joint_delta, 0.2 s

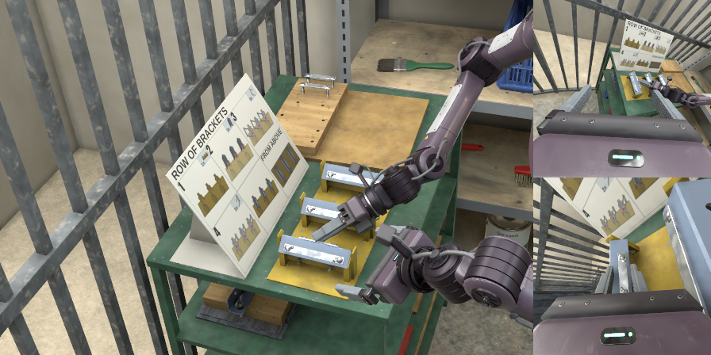R joints 36 40 -87 97 23 -34 -70, 542 -46 74, 81 33 -49, -15 -69 -71, 30. L joints -34 46 54 137 -68 8 -93, 409 284 339, 66 -55 -51, -46 -83 31, 110. Torso joints 862. Base. Camera 305 1174 1238, 21 -75 -62, -98 -20 -9

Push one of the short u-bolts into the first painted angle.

R504533509538486493506500 L500500501501500500500500 B500500500
